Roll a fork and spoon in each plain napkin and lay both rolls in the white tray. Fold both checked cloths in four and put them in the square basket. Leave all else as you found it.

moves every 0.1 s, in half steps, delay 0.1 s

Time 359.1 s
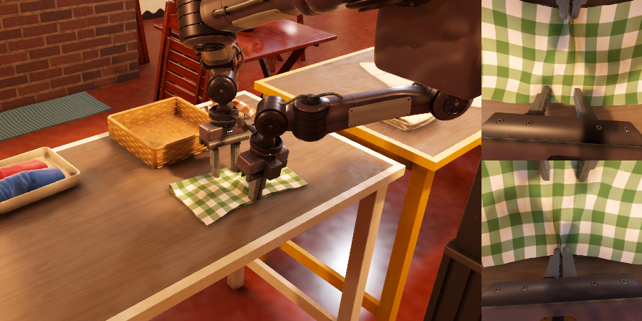C530 R514665496489599512576500565003e608599501 L497666522506599492417500445042e489557465

L502502500500500500496
hold
hold
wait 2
L502504498
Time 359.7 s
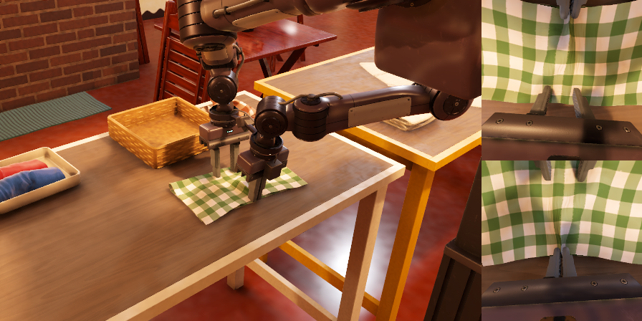C530 R514665496489599512576500565003e608599501 L497666522506600492417500445039e489557465

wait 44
L502504498500500500496
hold
L502504498500500500496
hold
hold
L502504498498500500497
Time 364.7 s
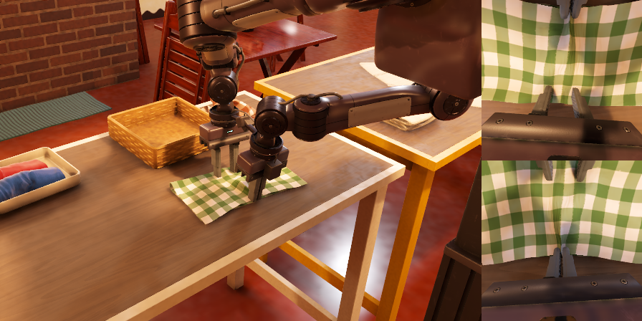C530 R514665496489599512576500565003e608599501 L497666522505600492417500445035e489557465

hold
hold
L502504498500500500497
hold
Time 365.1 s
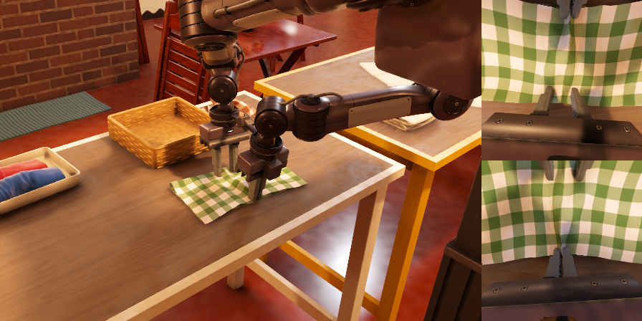C530 R514665496489599512576500565003e608599501 L497666522505599491417500445032e489557466

hold
L502504496500500500497
hold
L500504496500500500497
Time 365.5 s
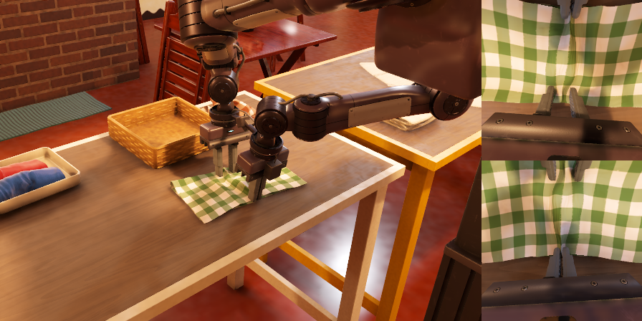C530 R514665496489599512576500565003e608599501 L497666522505600492416500445027e489557465

hold
hold
L502504498498500500497
hold
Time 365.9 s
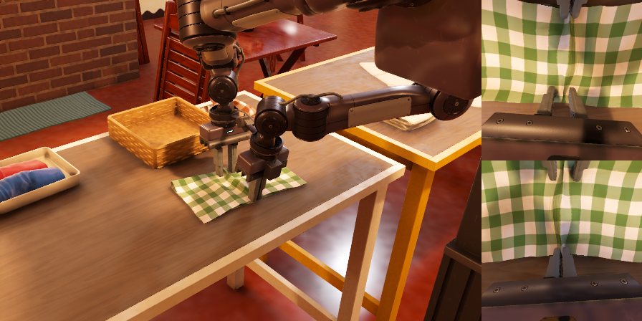C530 R514665496489599512576500565003e608599501 L497666522505600492416500445024e489557465

hold
hold
L500504496500500500497
hold
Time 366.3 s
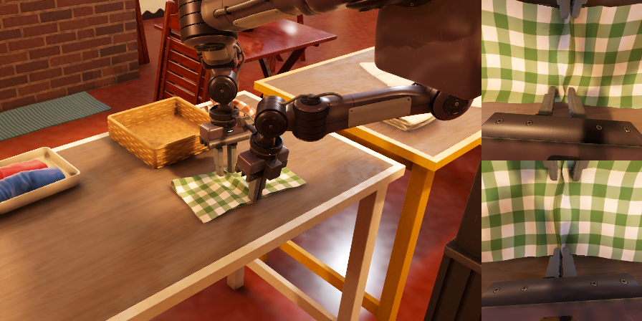C530 R514665496489599512576500565003e608599501 L497666522505599492416500445022e489557466

L500504496500500500497
hold
L502504498498500500497
hold
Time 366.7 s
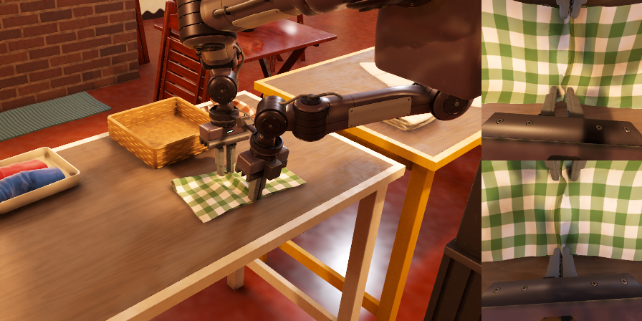C530 R514665496489599512576500565003e608599501 L497666522506600492416500445017e489557465

hold
hold
L500504496500500500496
hold
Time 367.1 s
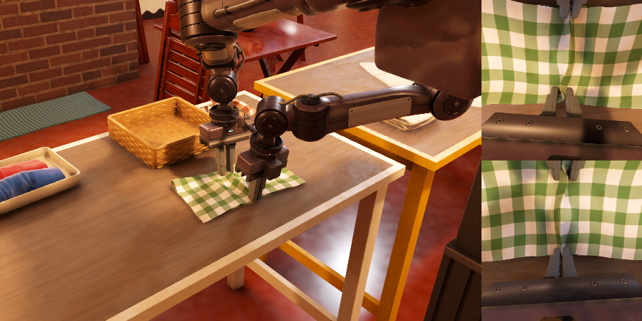C530 R514665496489599512576500565003e608599501 L497666522506599491416500445014e489557466

hold
hold
L500504496498498500497
hold
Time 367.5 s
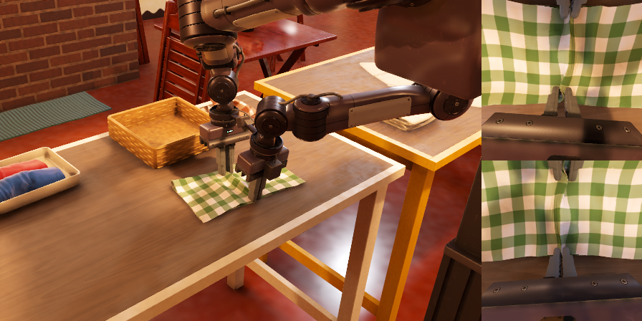C530 R514665496489599512576500565003e608599501 L497666522506599492416500445006e489557465

L502504498500500500497
hold
hold
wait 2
L500504496500500500504
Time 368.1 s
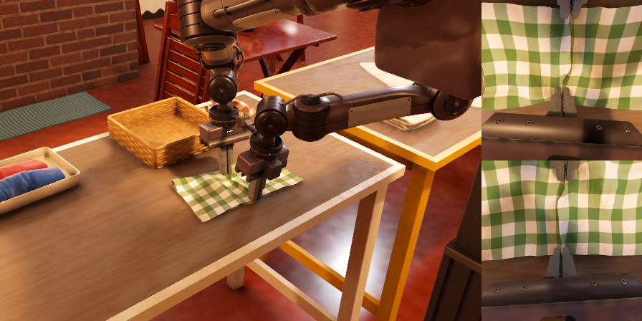C530 R514665496489599512576500565003e608599501 L497665522506599492416501445003e489557465

hold
hold
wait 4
R504500500500502498500 L500498498498498500500
R504492500498506498500 L500492498e502492510
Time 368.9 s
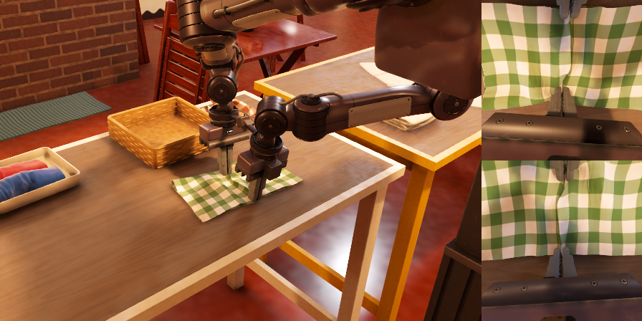C530 R514665496490599512576500565003e608599501 L497665522506599492416501445003e489557465

R504482500498510500500 L502484498496500500500
R504474498500512500500 L502476498496500500500
R504470498500512498500 L504470500498498498500
R502466500498510498500 L502468498498498498500
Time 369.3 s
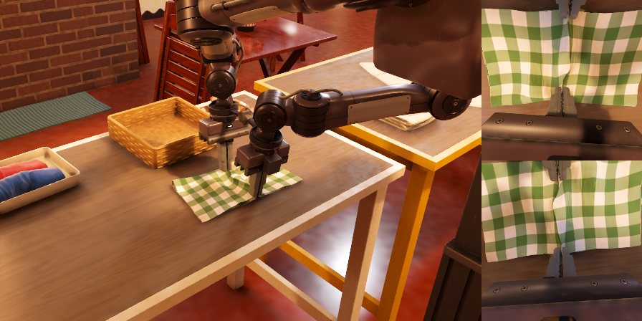C530 R514661496491599512581500559003e608599501 L497662522507599489417500444003e488555466

R502462500 L500464498
R502460500 L502460500
R502458500 L502456500
R504458500 L502458498
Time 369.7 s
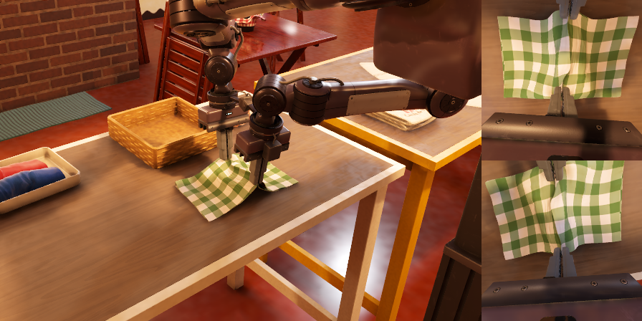C530 R514654497492599511583500556003e608599503 L497655522508599489417500444003e486551465

R504466500 L502466500
R502476500 L504476500
R502488498 L502486500
R502496498
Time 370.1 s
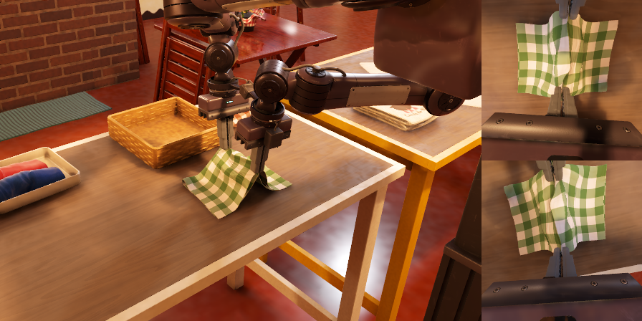C530 R514647497492599511583500556003e607598505 L497647522508599489417500444003e483548464

hold
hold
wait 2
R502498500 L504498500
R502490500e498490498 L504490500e504490506
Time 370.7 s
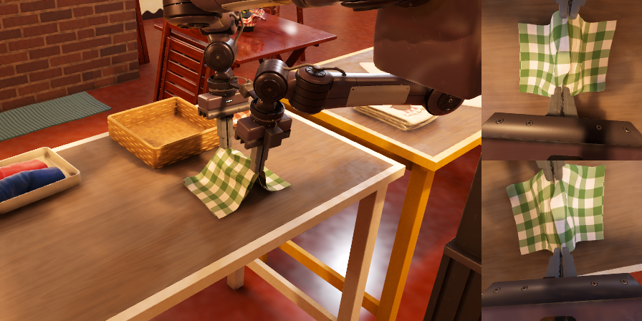C530 R514647496492599511583500556003e607598505 L497647522508599489417500444003e483548463

R504474500e498474500 L502474500e504474506
R504458500e498462500 L502458500e502462504
R504448500e498458502 L504448498e500458502
R504448500e496458502 L504448498e500456502
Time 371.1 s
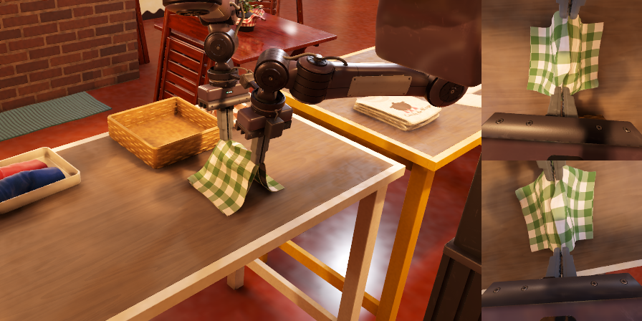C530 R514640497492599511583500556003e607593505 L497640522508599489417500444003e483542464

R502456500e496460500 L502456498e502460504
R502462498e498460498 L502462500e504464506
R502462500e498460498 L502462500e504462506
R502464500e498460498 L502464500e504464506
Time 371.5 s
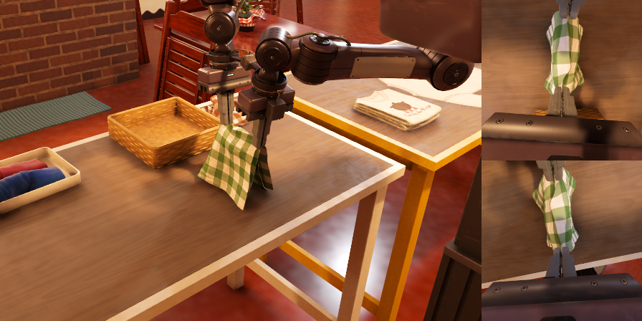C530 R514630496492599511583500556003e607585505 L497631522508599489417500444003e483533463

R504476500e500462494 L504474500e508470506
R504490498 L504490498
hold
hold
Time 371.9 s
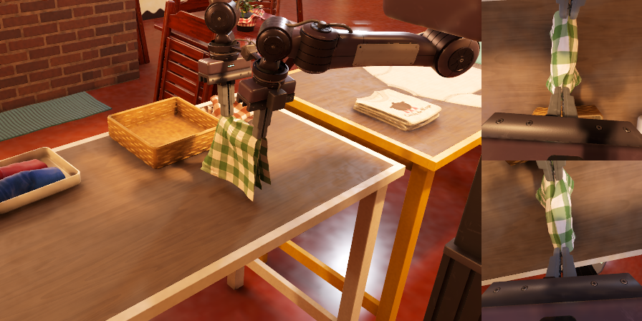C530 R515626497492599511583500556003e607577505 L497627522508599489417500444003e483527464

hold
hold
hold
hold
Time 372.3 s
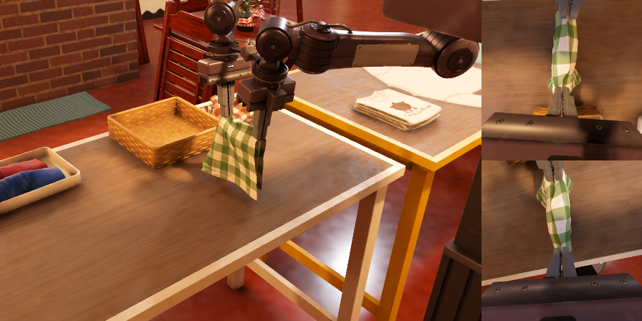C530 R514626497492599511583500556003e607578505 L497627522508599489417500444003e483527463

hold
hold
hold
hold
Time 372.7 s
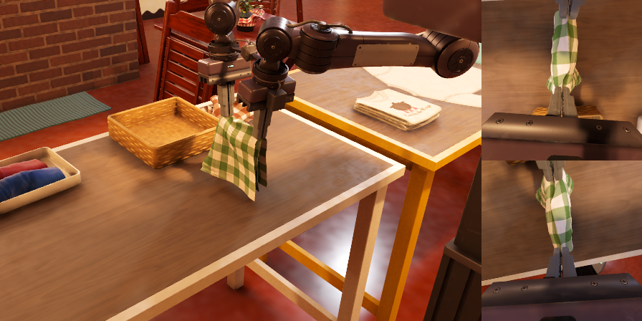C530 R514626497492599511583500556003e607578505 L497627522508599489417500444003e483527463

hold
hold
hold
hold
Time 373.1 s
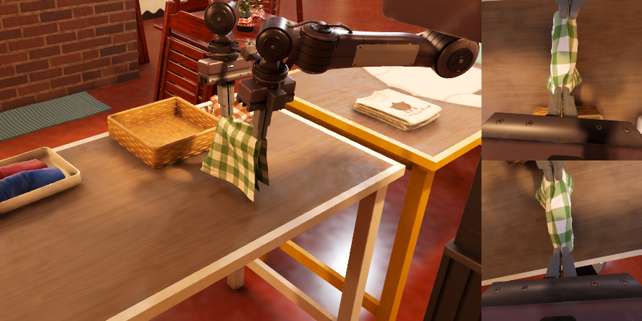C530 R514626497492599511583500556003e607578505 L497627522508599489417500444003e483527463

hold
hold
hold
hold
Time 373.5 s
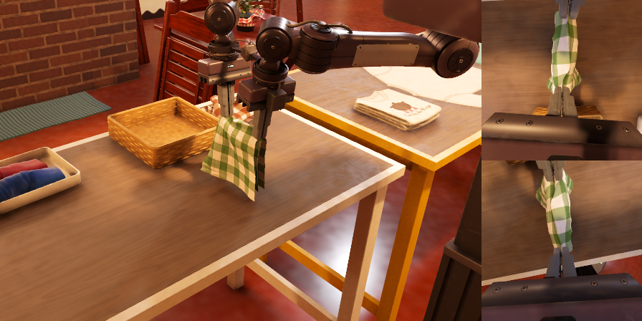C530 R514626497492599511583500556003e607578505 L497627522508599489417500444003e483527463

hold
hold
hold
hold
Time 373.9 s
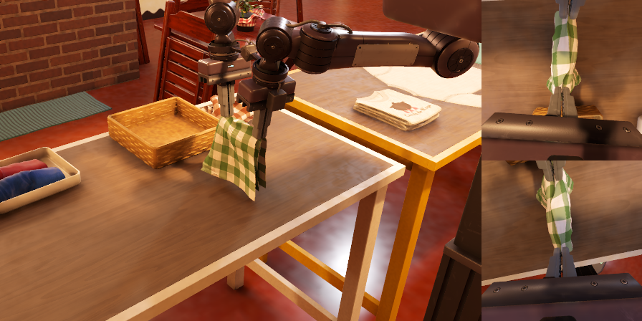C530 R514626497492599511583500556003e607578505 L497627522508599489417500444003e483527463

R514494510500494500500 L508494504500492500500
R525492521500486500500 L516490511500484500500
R537490531500478500500 L521488517500478500500
R545486538500474500500 L523486519500474500500e509498518
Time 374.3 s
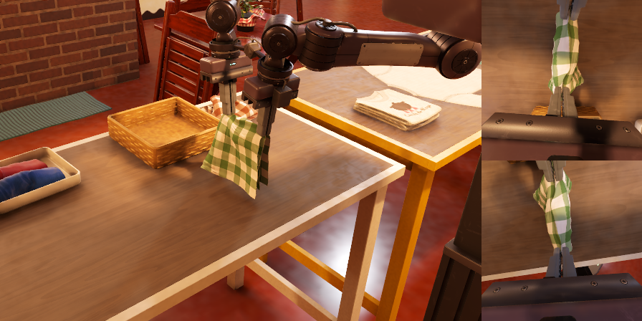C530 R517625499492599511578500562003e610578506 L499626523509599489422500437003e484527464

R541488537502472500500 L522488515502470500500e502488510
R533492533504470500500 L518490509502470500500
R527494529504470498500 L512494500504470498500
R523496529504470496500 L508496498504470498500
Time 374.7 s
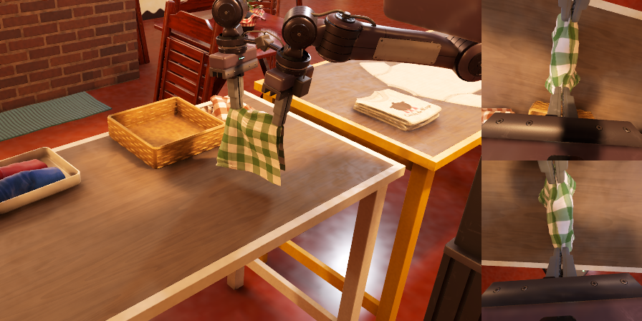C530 R525623507489599510565499576003e620580508 L502624526511599492436501423003e484526465

R521496529506470496500 L508496498504470498500
R523496529506470498500 L510496500504470498500
R523496529504470498500 L512496500504470498500
R523496529504472498500 L512496500504472498500
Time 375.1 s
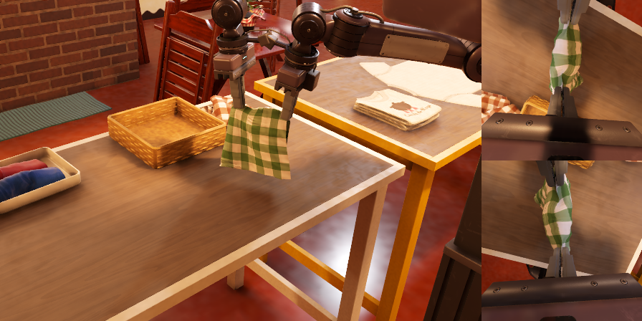C530 R530622514489599511542494590003e626580508 L504623526514599499458505409003e482528460

R523496527504472498500 L510496500506472498500
R523496527504470498500 L508496500506470498500
R521498527506470498500 L508496498504470498500
R517496527506470498500 L510496496504470498500
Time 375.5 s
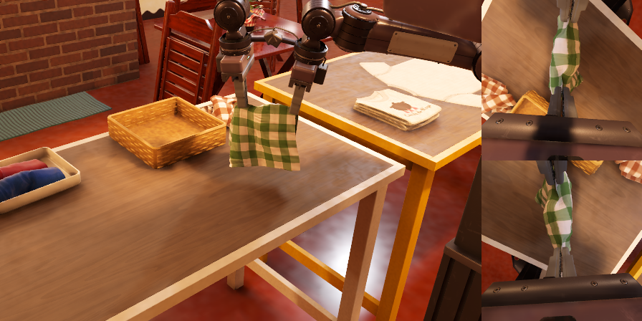C530 R535622520488599512521491597003e631581506 L506623527515599506479509403003e480530455

R511494524504470500500 L510494496504470498500
R505494520504470502500 L508494492504470500500
R501496518506472502500 L508494490506470502500
R499494518506472500500 L506496486506470502500
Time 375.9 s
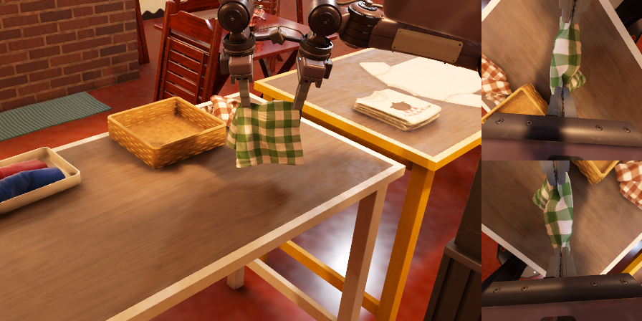C530 R537621526485598512498488599003e634581503 L508622526513598512502512401003e478532450

R499494516506470500500 L508494486506472502500
R497494516506470502500 L508492488504472502500
R497494516504470502500 L508494486504470502500
R497494516504470502500 L508494488506470502500
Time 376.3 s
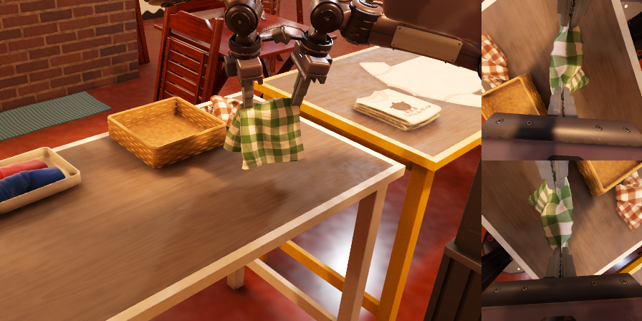C530 R536620530481597512476483596003e633581502 L509621523508598518524516404003e477534444

R497494516506472502500 L506494488506470502500
R497494516506472502500 L506494486504470500500
R499494518506470502500 L508494486504470500500
R499494518504470502500 L508494486504472502500
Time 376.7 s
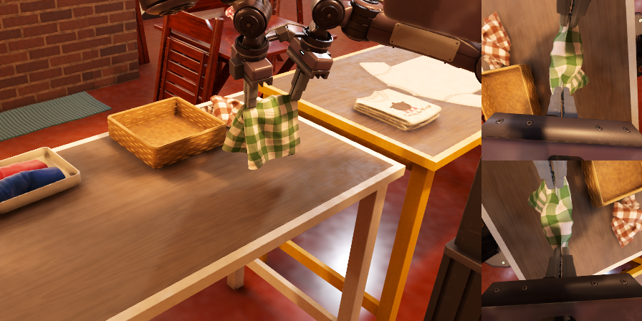C530 R535619534477597511455479587003e632581499 L510619520502597524546520413003e476536439

R497492516504470502500 L506492490506470504500e498500494
R495486516506472502500 L502488492506472502500
R491474520508482502500 L496474500506482504500
R487464522508490504500 L490464510506490506500
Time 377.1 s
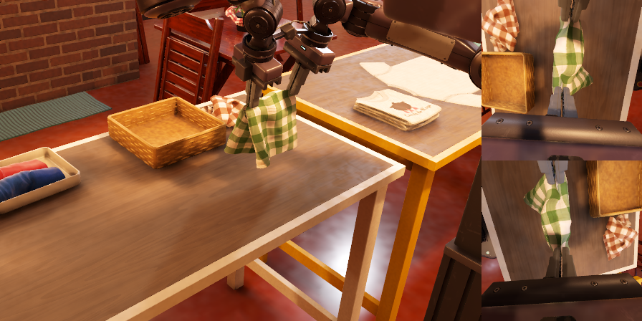C530 R534617538473596510438475575003e628581495 L510617518495596527562524426003e476536437

R487466518506496504500 L488466514506496504500
R490472514504500504500 L492472512504500504500
R496482508 L496484504
hold
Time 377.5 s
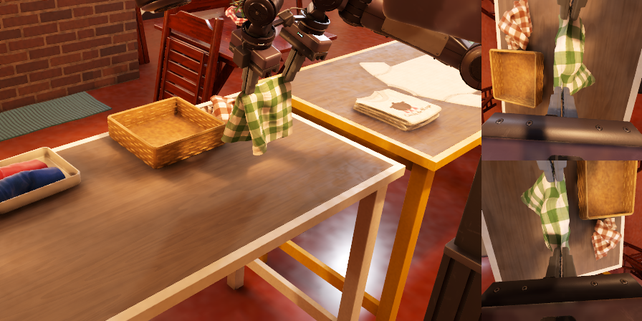C530 R531610541470595513437471572003e624581496 L508611521491595531563529428003e475534437

hold
hold
L502498500500498500500
hold
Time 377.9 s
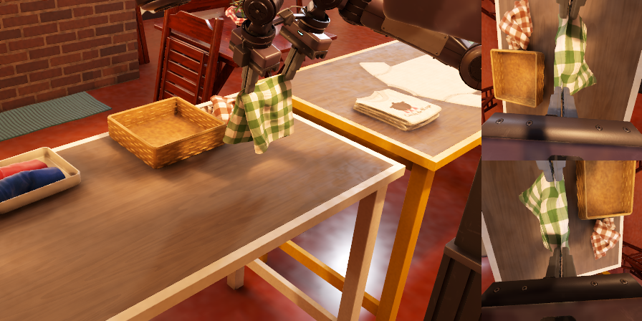C530 R531610541470595513437471572003e624581496 L508611521491595531563529428003e475534437

R502500498
hold
hold
hold
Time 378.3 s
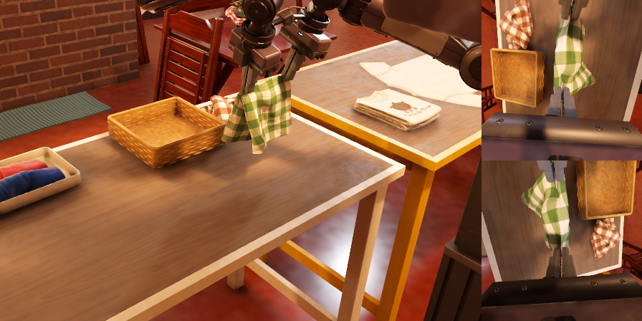C530 R531610541470595513437471572003e624581496 L508611521491595531564529429003e475534437

hold
hold
B502502500
B509506501
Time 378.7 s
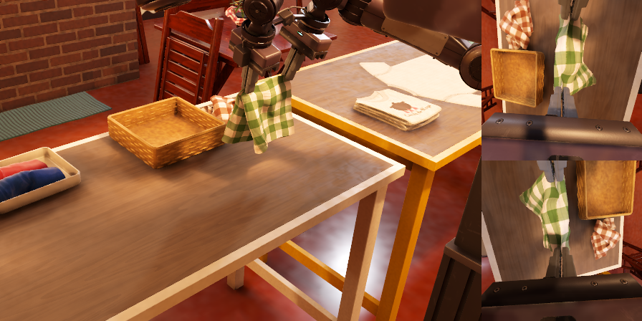C530 R531610541470595513437471572003e624581496 L508610521491595531564529429003e475534437

B519513501
B529520502
B537526503
B542529503
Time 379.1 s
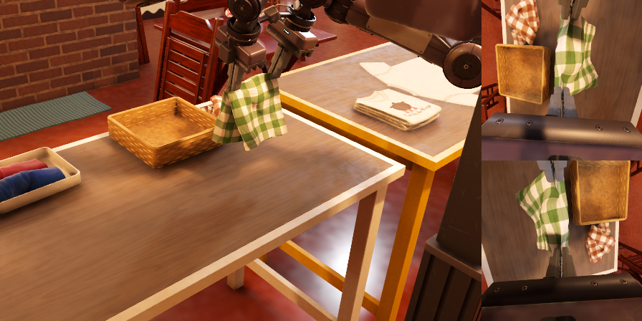C530 R520610544470595512437470572003e615581498 L497610524490595530564529429003e466534439

B543531503
B542530503
B538526503
B531521502
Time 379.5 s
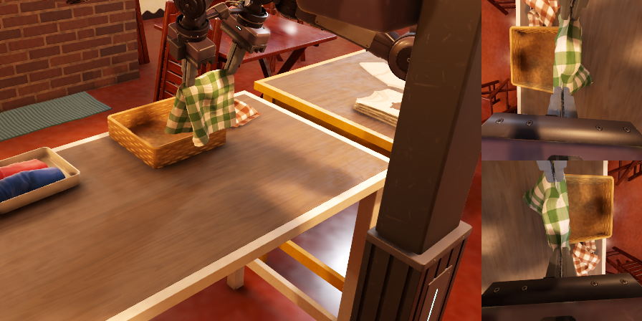C530 R495610548471595512436471571003e592581504 L472611528491595530565529429003e444534443

B522516502
B512509501
hold
hold
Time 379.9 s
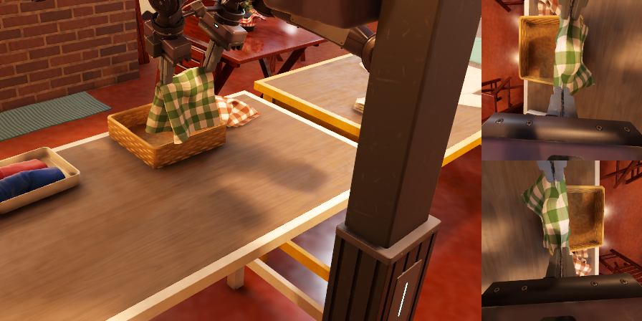C530 R484610550471595512436471571003e580581506 L462611530491595530565529430003e431534445

hold
hold
hold
hold
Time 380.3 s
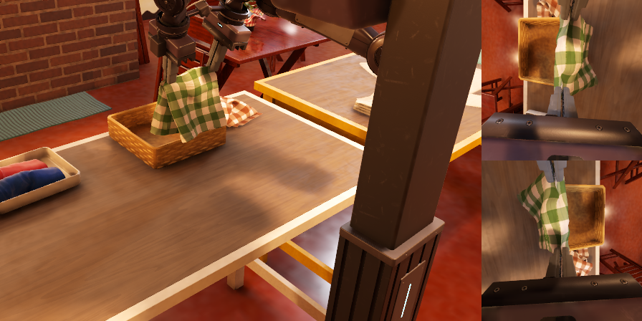C530 R486610550470595512436471571003e580581507 L464610530490595530565529430003e432534445

hold
hold
hold
hold
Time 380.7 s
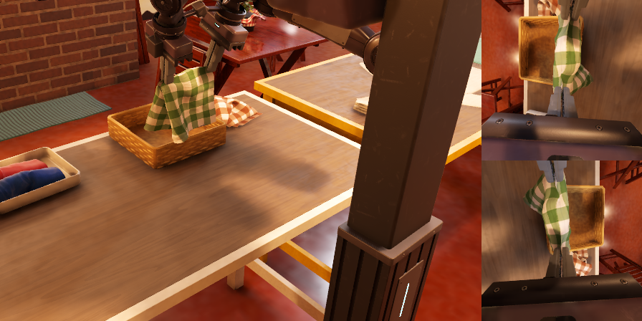C530 R485610550470595512436471571003e580581507 L463611530491595530565529430003e432534445

hold
hold
hold
hold
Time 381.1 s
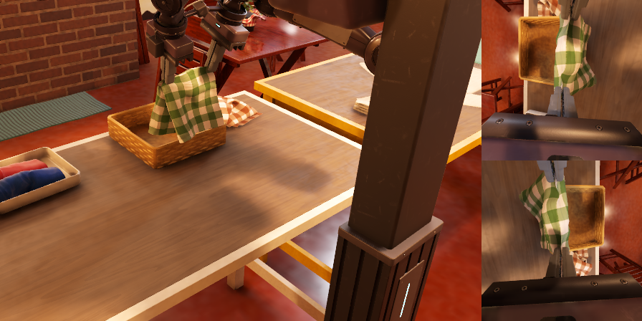C530 R485610550470595512436471571003e580581507 L463611530491595530565529430003e432534445

hold
hold
hold
hold
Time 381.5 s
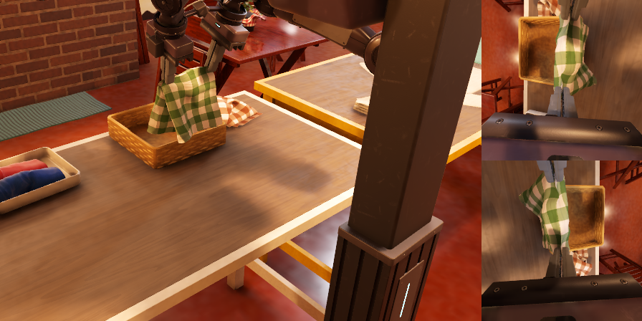C530 R485610550470595512436471571003e580581507 L463610530491595530565529430003e432534445

hold
hold
hold
hold
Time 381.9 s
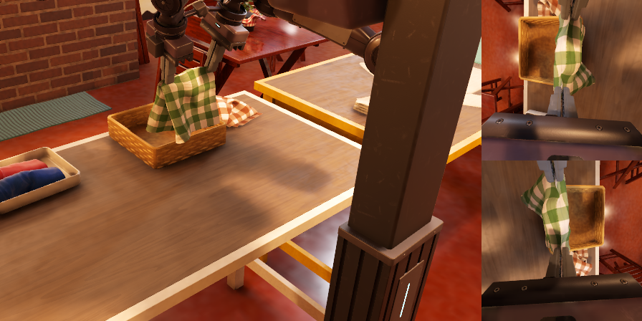C530 R485610550470595512436471571003e580581507 L463611530491595530565529430003e432534445

hold
hold
hold
hold
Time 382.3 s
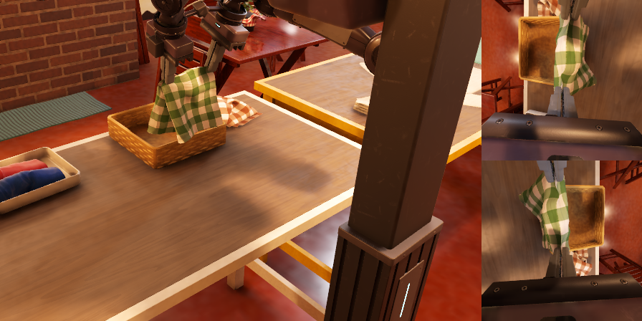C530 R485610550470595512436471571003e580581507 L463611530491595530565529430003e432534445

hold
hold
hold
hold
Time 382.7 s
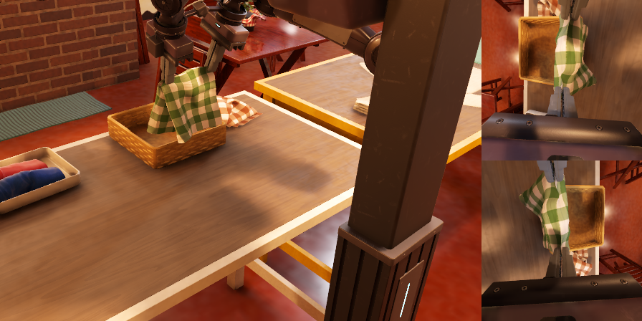C530 R485610550470595512436471571003e580581507 L463611530491595530565529430003e432534445

hold
hold
hold
hold
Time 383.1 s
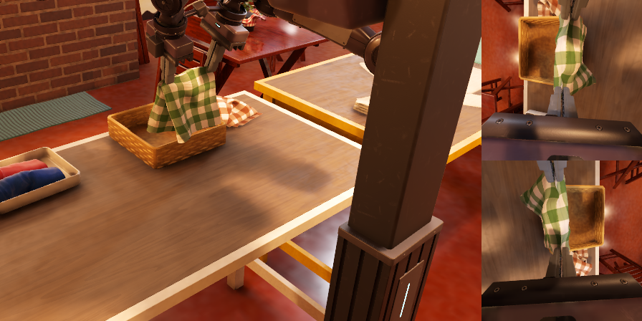C530 R485610550470595512436471571003e580581507 L463611530491595530565529430003e432534445

hold
hold
hold
hold
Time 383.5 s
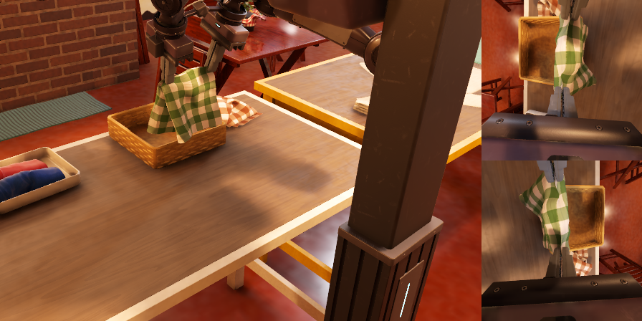C530 R485610550470595512436471571003e580581507 L463611530491595530565529430003e432534445

hold
hold
hold
hold
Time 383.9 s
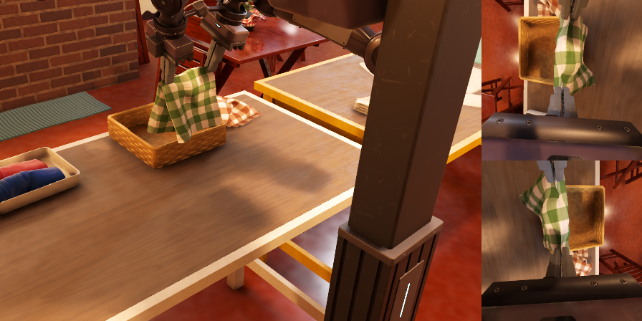C530 R485610550470595512436471571003e580581507 L463611530491595530565529430003e432534445

hold
hold
hold
hold
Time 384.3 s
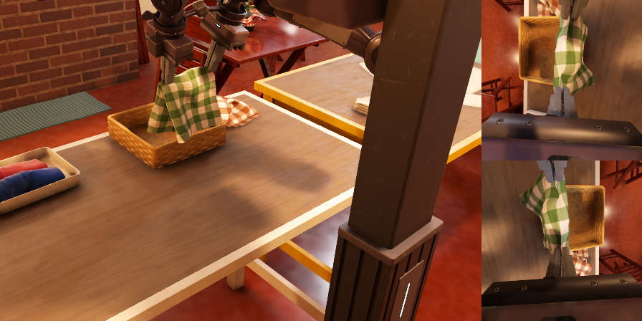C530 R485610550470595512436471571003e580581507 L463611530491595530565529430003e432534445

R494498512 L494498512
R483496527502500502500 L483496527502500502500
R473496541 L473496541
R468498551502500502500 L466496549504500502500
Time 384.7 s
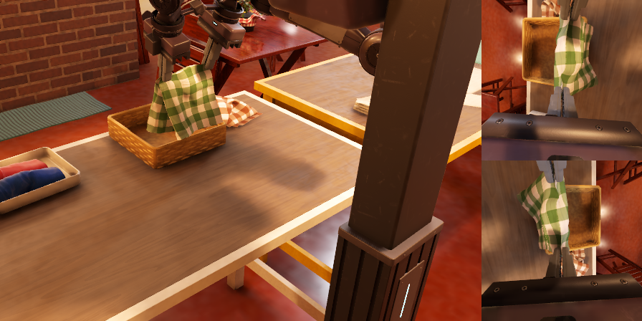C530 R483610554470594513436470571003e577581508 L460610534490595531565530430003e432534447

R464496555504500502500 L464496553504500504500
R464494553504500504500 L464496553504500504500
R466494553504500504500 L466494551
R466494551504500504500 L466494549504502504500
